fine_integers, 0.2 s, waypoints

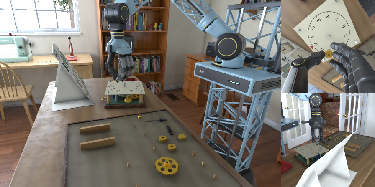R 631 -128 145, 0 1 -100, -53 84 1, 20, tips 0 -21 175, 30 15 177, 0 23 179, -30 16 177. Base. Camera 912 663 396, -42 -83 -38, -89 45 2
63062,-12767,14518,-8741,30151,97,2031,0,-2055,17530,3034,1520,17692,0,2306,17911,-3034,1604,17698,0,0,0

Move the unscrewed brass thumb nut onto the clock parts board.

62809,-7064,14563,-6992,30481,297,542,0,-1514,17329,3034,1601,17701,0,1205,17511,-3034,1594,17703,9,-1,5
